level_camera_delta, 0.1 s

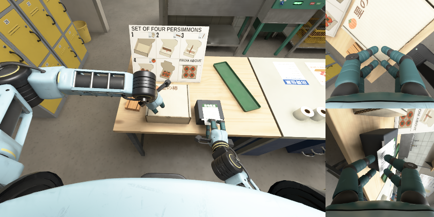R 230 558 245, 14 50 85, 8 -87 49, 18, tips 18 -17 131, 19 17 131, -19 17 131, -19 -16 131. L -37 492 320, 7 94 35, 62 23 -75, 5, tips 19 10 131, 19 -10 131, -19 -10 131, -19 10 131. Base. Camera 636, 0 86 51, 100 0 0

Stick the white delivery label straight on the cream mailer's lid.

R500499507500500500490t500504500i500494500m500495500r500505500 L496495518487483488499t500500500i500500500m500499500r500500500 B500500500
